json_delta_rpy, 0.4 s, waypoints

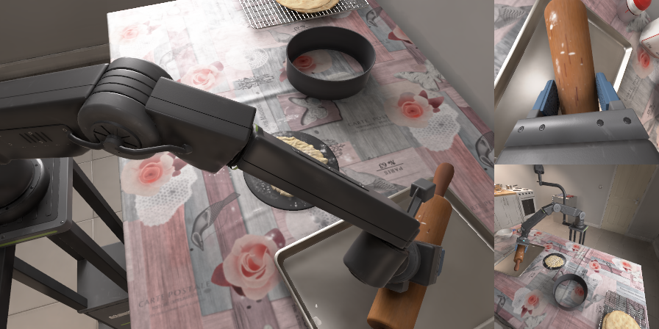R 612 -270 85, 65 12 -75, 61 -66 43, 61. Camera 323 -395 637, 12 55 -82, 96 -27 -4

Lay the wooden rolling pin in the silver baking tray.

{"arm": {"position": {"x": 4.6, "y": -4.3, "z": 2.4}, "rotation": {"roll": -0.4, "pitch": -0.5, "yaw": -0.3}, "grip": 0.54}}
